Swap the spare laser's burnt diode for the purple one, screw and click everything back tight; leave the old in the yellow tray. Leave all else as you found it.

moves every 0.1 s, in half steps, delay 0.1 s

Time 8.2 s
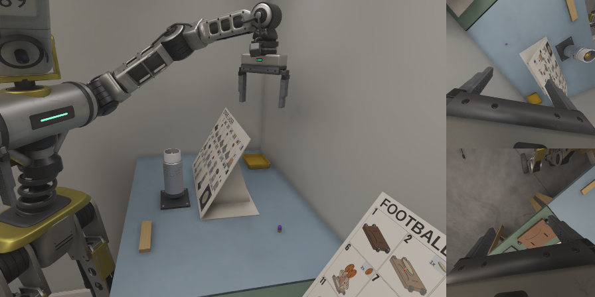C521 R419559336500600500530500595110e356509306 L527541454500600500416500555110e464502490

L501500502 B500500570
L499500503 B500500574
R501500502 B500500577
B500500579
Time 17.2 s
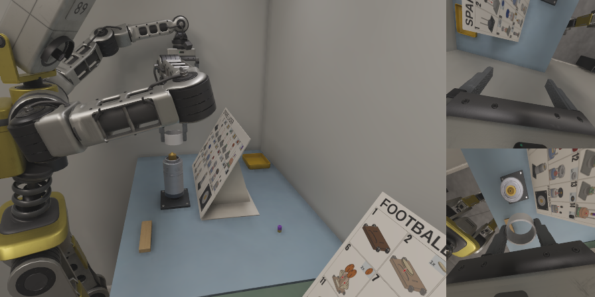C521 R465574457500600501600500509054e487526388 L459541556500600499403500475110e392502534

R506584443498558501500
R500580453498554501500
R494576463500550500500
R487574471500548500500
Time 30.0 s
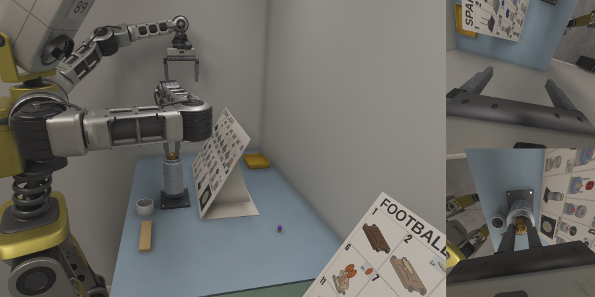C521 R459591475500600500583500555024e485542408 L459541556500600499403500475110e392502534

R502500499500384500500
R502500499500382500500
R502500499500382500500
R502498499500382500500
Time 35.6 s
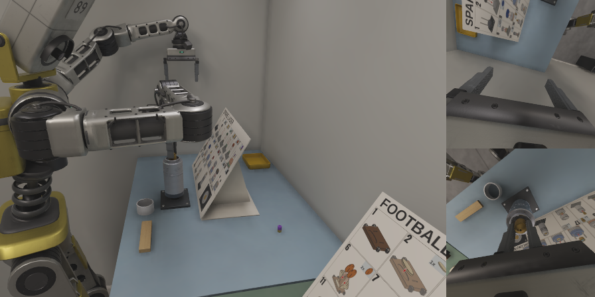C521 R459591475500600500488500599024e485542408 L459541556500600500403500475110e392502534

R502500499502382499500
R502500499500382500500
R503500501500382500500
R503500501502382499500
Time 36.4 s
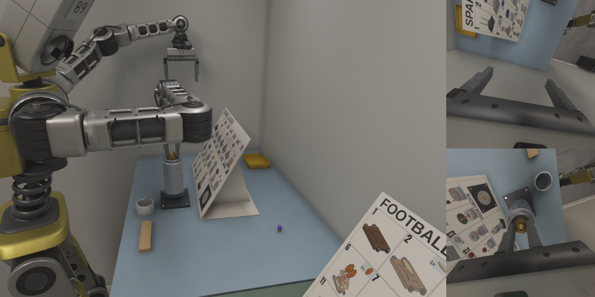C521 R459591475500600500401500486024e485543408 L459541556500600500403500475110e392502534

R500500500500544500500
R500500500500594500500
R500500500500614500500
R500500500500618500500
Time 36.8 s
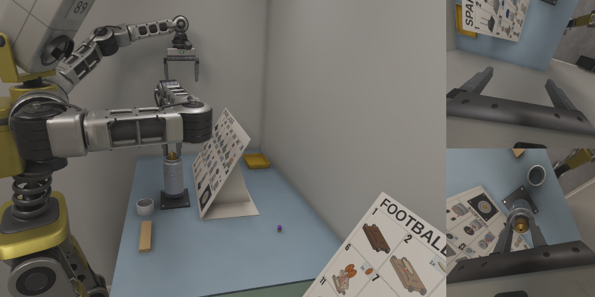C521 R460591475500600500404500528035e485543408 L459541556500600500403500475110e392502534

R500500500500618500500e500494500
R500500500500618500500
R500500500500618500500
R500502500500618500500
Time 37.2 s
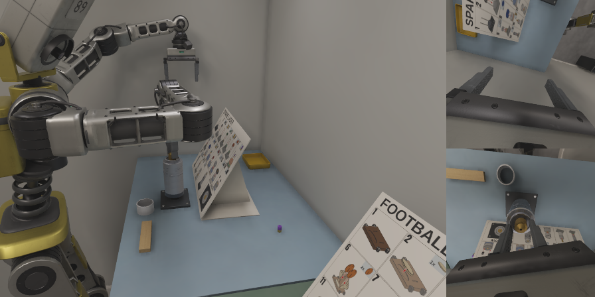C521 R460591475500600500472500596035e485542408 L459541556500600500403500475110e392501534

R500500500500616500500
R500500500500616500500
R500500500500618500500
R500500500500618500500
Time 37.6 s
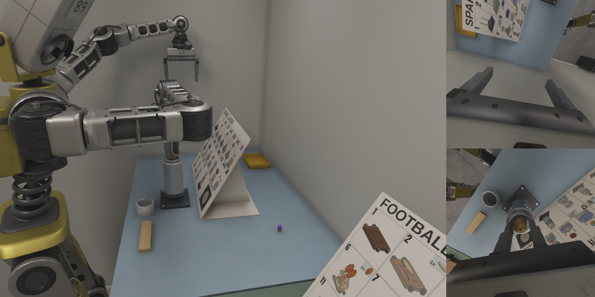C521 R460591475500600500556500583035e485542408 L459541556500600500403500475110e392501534

R500500500500618500500e501494497
R500500500500618500500
R500500500500618500500
R498500501500618500500
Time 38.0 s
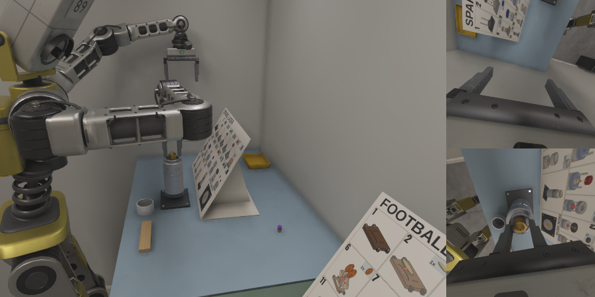C521 R460591475500600500600500509035e485541408 L459541556500600500403500475110e392501534

R500500500500618500500
R500500500500616500500
R500500500500618500500
R500500500500618500500
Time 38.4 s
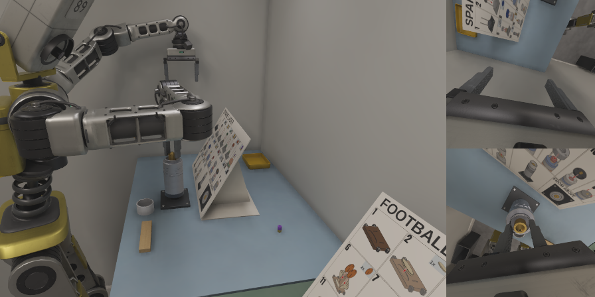C521 R460591475500600500570500428035e485541408 L459541556500600500403500475110e392501534

R500500500500618500500e501490497
R500500500500610500500 Le502504499
R500500500500568500500
R500500500500524500500
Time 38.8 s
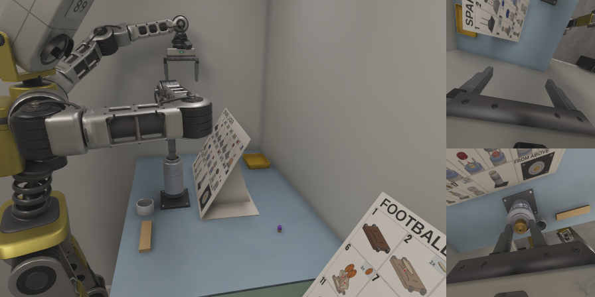C521 R460591475500600501504501400035e485540407 L459541556500600499403500475110e392502534

R500498500
hold
R500500500500490500465
R500500500500450500500
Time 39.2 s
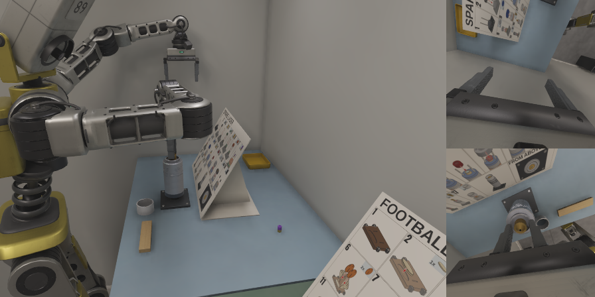C521 R460591475500600501505501400025e485540407 L459541556500600500403500475110e392502534

R500500500499408498500
R500500500499386498500
R499500498500382500500
R499500498500382500500
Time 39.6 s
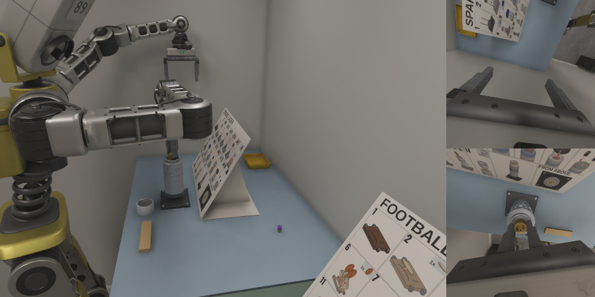C521 R460591475500600501573501432024e485541407 L459541556500600500403500475110e392502534

R499500498499382498500
R501500497499382498500
R501500497499382498500
R501500497499382498500
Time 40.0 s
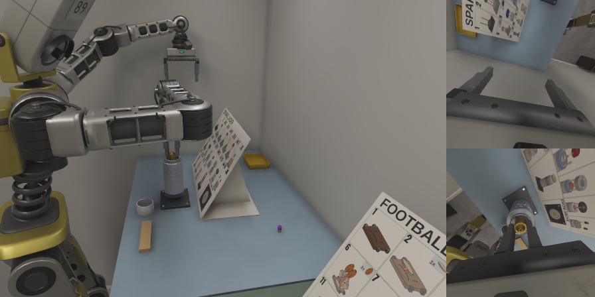C521 R459591475500600501599500514024e485541408 L459541556500600499403500475110e392502534

R502500499499382498500
R502500499499382498500
R502500499499384498500
R502500499499384498500
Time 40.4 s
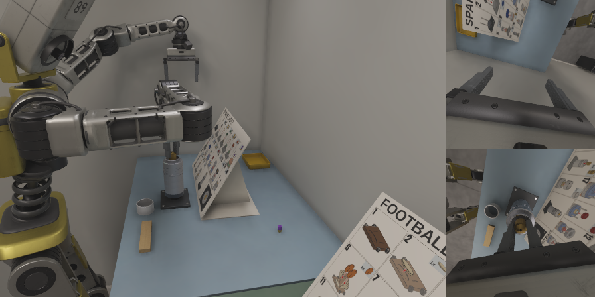C521 R459591475500600500561500579024e485542408 L459541556500600500403500475110e392502534

R502500499500382500500
R502500499502382499500
R502500499502382499500
R502500499500382500500
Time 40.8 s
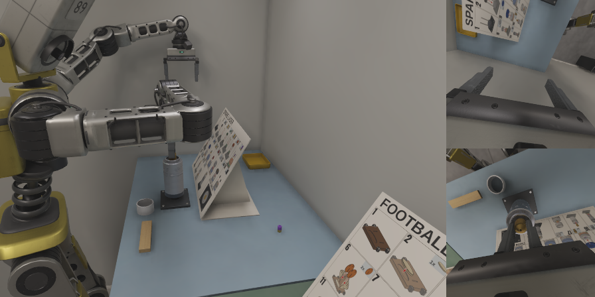C521 R459591475500600500466500594024e485542408 L459541556500600499403500475110e392502534

R502500499500382500500
R502498499502382499500
R500498500502382499500
R501496502499382498500
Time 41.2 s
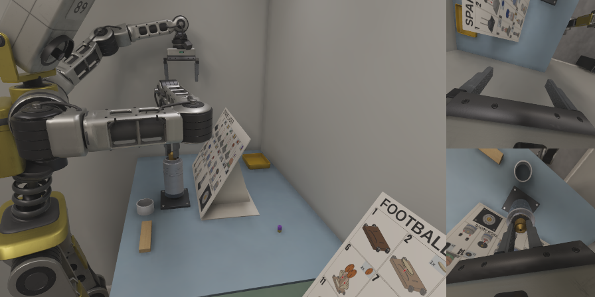C521 R459591475500600501406500533024e485543407 L459541556500600500403500475110e392502534

R501494502499390498500
R500496500500432500500
R500498500500476500500
hold
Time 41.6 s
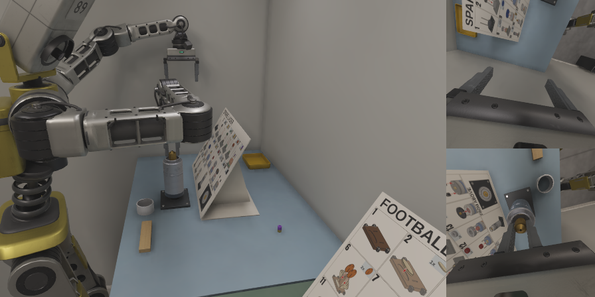C521 R460590475500600500402500482024e485542408 L459541556500600500403500475110e392502534

hold
R500476500
R500452500500504500500
R494432501500520500500
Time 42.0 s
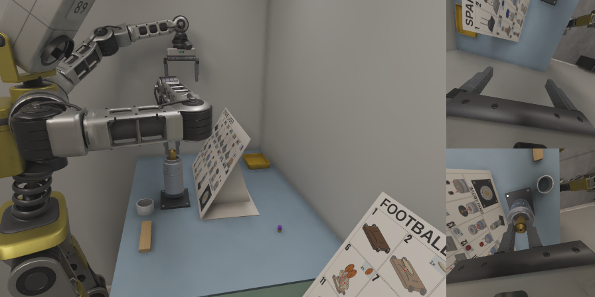C521 R460585475500600500402500482024e485540408 L459541556500600500403500475110e392502534

R486422503500538500500
R472434508500544500500
R456458512500544500500
R440490516500548500500e483476532
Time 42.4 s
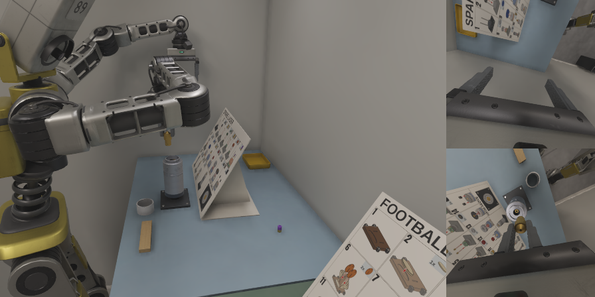C521 R455572476500600500400500509024e484533411 L459541556500600500403500475110e392502534

R431514518500550500500
R434536517500552500500
R444552514501552502500
R456570512501556502500
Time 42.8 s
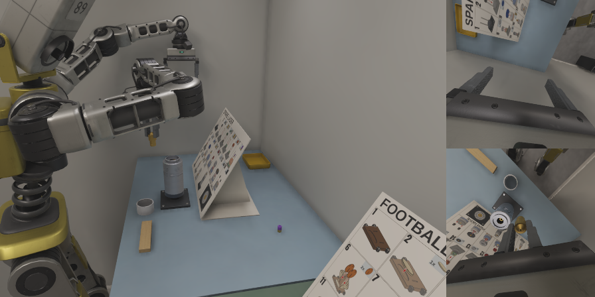C521 R440579480500600500413500549024e479532420 L459541556500600499403500475110e392502534

R464584510500562500500
R472598508500568500500
R479610507503574501500
R484616504503576501500
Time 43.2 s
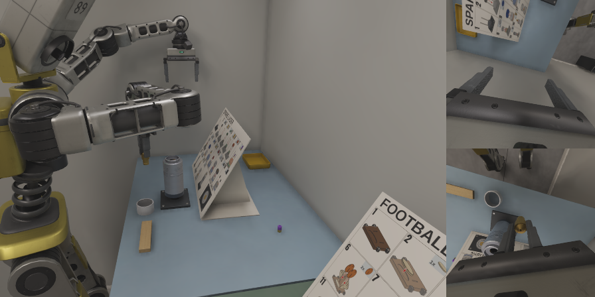C521 R434600482500600500448500586024e477542425 L459541556500600500403500475110e392502534

R489614501500574500500
R496598500500562500500
R498576501500546500500
R500550500500526500500
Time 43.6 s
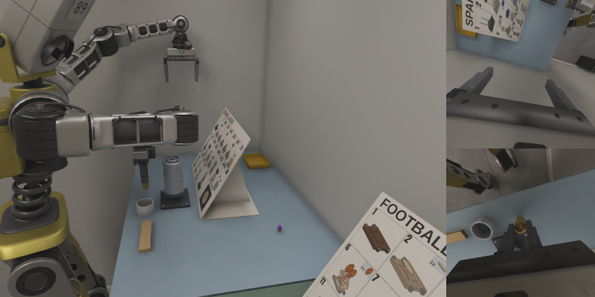C521 R432622483500600500492500600024e475554426 L459541556500600500403500475110e392502534

R500528500
R500510500
R500504500
hold
hold
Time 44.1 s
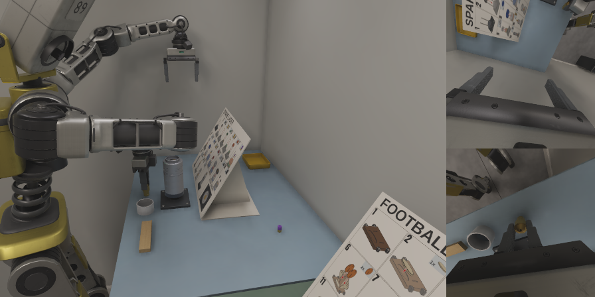C521 R432625483500600500496500600024e475555426 L459541556500600500403500475110e392502534

R500504500500500500517
hold
hold
hold
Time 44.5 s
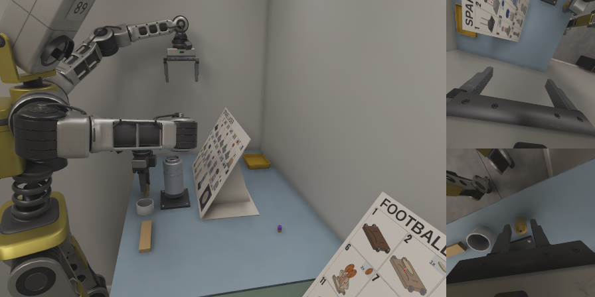C521 R432626483500600500496500600041e475556426 L459541556500600499403500475110e392502534

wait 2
R500474500500502500500
R500446500500512500500
R502414499500540500500
R508394498500568500500
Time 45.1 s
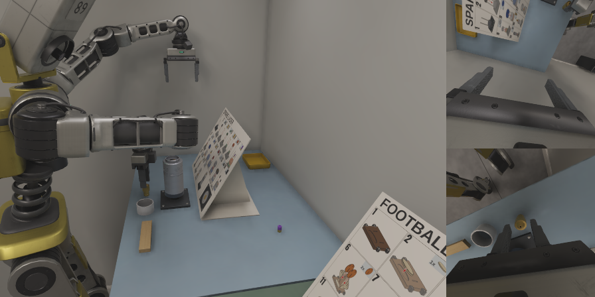C521 R432618482500600500504500600041e476550426 L459541556500600500403500475110e392502534

R516388496500580500500
R526394493500580500540
R536412490500570500540
R545432487500562500540
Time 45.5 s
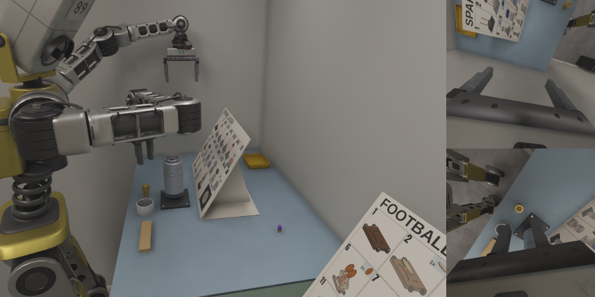C521 R435596482500600500552499585043e478542423 L459541556500600499403500475110e392502534

R561454483498560501512
R574474481498560501500
R579492479500560500500
R577506480500558500500
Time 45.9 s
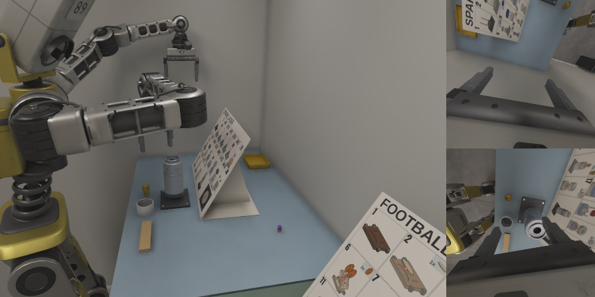C521 R448585478500600500585500552086e482536415 L459541556500600499403500475110e392502534

R552520486500542500500
R522524495500522500500
R504516500499510498500
R500506500
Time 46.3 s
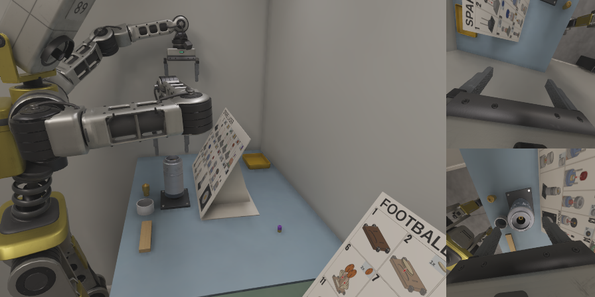C521 R459588475499600500597500523086e485538407 L459541556500600500403500475110e392502534

hold
hold
hold
R500516500
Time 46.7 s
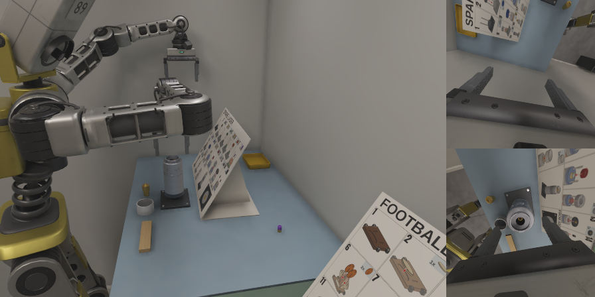C521 R460589475500600500598500521086e485538408 L459541556500600500403500475110e392502534

R498534501
R498558501
R500574500
R500564500
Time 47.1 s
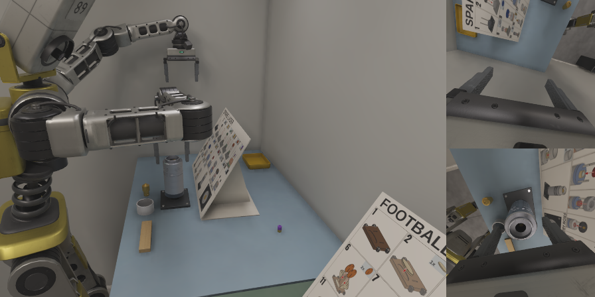C521 R459601475500600500598500521086e485544408 L459541556500600500403500475110e392502534

R500542500
R500520500
R500506500
hold
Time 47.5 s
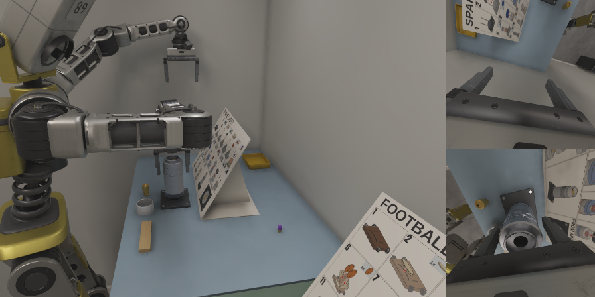C521 R459607475500600500598500521086e485547408 L459541556500600500403500475110e392502534

hold
R500500500500500500460
R500500500500500500460
R500500500501500502460
R500500500501500502490
R500500500500500500490
